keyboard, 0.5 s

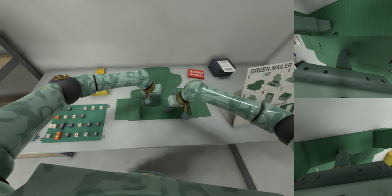R 110 531 310, -39 91 11, -90 -36 -24, 0. L 77 544 389, 51 86 4, -82 48 31, 0. Base. Head 6 54. Camera 561, 0 81 59, 100 0 0

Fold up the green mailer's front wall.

R> d3 r58 s41 i2 q10 l7
